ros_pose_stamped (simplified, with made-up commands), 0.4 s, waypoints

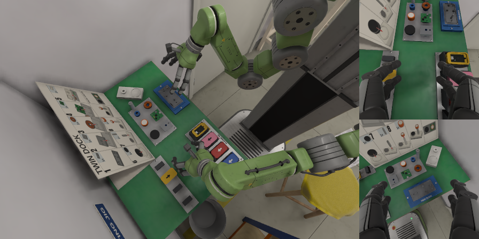R 353 -400 178, 52 -19 -83, -43 -90 -5, 126, tips 18 -74 147, 18 74 147, -18 74 147, -18 -74 147. L 499 -140 91, 0 -56 -83, -100 -2 2, 76, tips 18 46 147, 18 -46 147, -18 -47 146, -18 47 147. Base. Camera 591 -46 798, -22 -29 -93, -76 64 -3
right_pose: {position: {x: 0.3527, y: -0.4002, z: 0.1785}, orientation: {x: 0.933, y: -0.218, z: 0.285, w: 0.037}}
right_gripper: {position: 0.1261}
right_thumb: {thumb_x: 0.0184, thumb_y: -0.0739, thumb_z: 0.1467}
right_index: {index_x: 0.0184, index_y: 0.0737, index_z: 0.1467}
right_middle: {middle_x: -0.0184, middle_y: 0.0737, middle_z: 0.1467}
right_ring: {ring_x: -0.0184, ring_y: -0.0737, ring_z: 0.1467}
left_pose: {position: {x: 0.4985, y: -0.1397, z: 0.0909}, orientation: {x: 0.684, y: -0.670, z: 0.201, w: 0.209}}
left_gripper: {position: 0.0758}
left_thumb: {thumb_x: 0.0184, thumb_y: 0.0460, thumb_z: 0.1465}
left_index: {index_x: 0.0184, index_y: -0.0458, index_z: 0.1468}
left_middle: {middle_x: -0.0184, middle_y: -0.0474, middle_z: 0.1464}
left_ring: {ring_x: -0.0184, ring_y: 0.0473, ring_z: 0.1470}
base: {forward: 0.0000, left: 0.0000, turn_left: 0.000}

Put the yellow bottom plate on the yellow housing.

right_pose: {position: {x: 0.3528, y: -0.4006, z: 0.1780}, orientation: {x: 0.933, y: -0.218, z: 0.285, w: 0.037}}
right_index: {index_x: 0.0184, index_y: 0.0736, index_z: 0.1467}
right_middle: {middle_x: -0.0184, middle_y: 0.0736, middle_z: 0.1467}
left_pose: {position: {x: 0.5849, y: -0.1425, z: 0.0736}, orientation: {x: 0.707, y: -0.685, z: 0.124, w: 0.124}}
left_gripper: {position: 0.0767}
left_thumb: {thumb_x: 0.0184, thumb_y: 0.0463, thumb_z: 0.1465}
left_index: {index_x: 0.0184, index_y: -0.0465, index_z: 0.1467}
left_middle: {middle_x: -0.0184, middle_y: -0.0462, middle_z: 0.1463}
left_ring: {ring_x: -0.0184, ring_y: 0.0462, ring_z: 0.1471}
